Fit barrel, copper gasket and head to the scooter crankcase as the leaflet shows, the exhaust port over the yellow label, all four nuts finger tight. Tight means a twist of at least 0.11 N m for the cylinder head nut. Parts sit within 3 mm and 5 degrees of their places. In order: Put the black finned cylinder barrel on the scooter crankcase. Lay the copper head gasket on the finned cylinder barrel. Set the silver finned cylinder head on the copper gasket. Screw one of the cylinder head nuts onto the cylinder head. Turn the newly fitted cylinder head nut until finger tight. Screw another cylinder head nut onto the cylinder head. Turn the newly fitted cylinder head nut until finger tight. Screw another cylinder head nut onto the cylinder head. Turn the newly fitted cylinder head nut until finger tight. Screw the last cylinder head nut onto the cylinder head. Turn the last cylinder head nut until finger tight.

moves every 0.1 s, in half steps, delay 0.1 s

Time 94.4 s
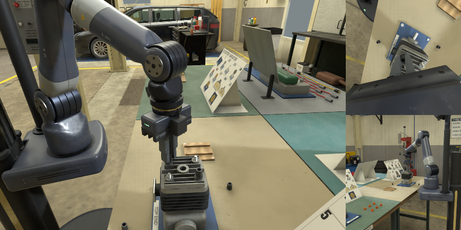C527 R496580352499600501584500555012e434479391

R498502504500614500500
R498502504500614500500
R498502504500614500500
R498502504500616500500
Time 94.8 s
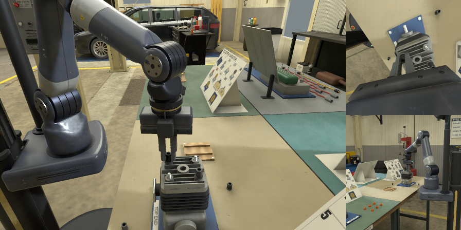C527 R495580352499600501592501461012e434479391

R498502504500612500500
R500502504500614500500
R501502503499614502500
R501502503500614500500
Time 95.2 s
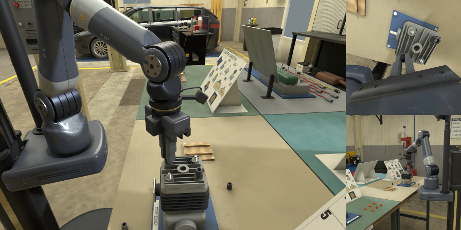C527 R495580353499600501532501405012e434479391

R501502503500608500500
R501502503500586500500
R501502503500554500510
R501502503500528500508
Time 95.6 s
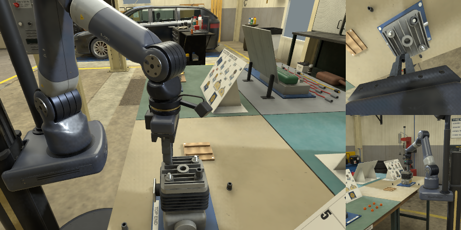C527 R495581353499600501477501403021e434479391

R500502500500506500500
R500500500500478500500
R500498500500452500500
R499498502500422500500
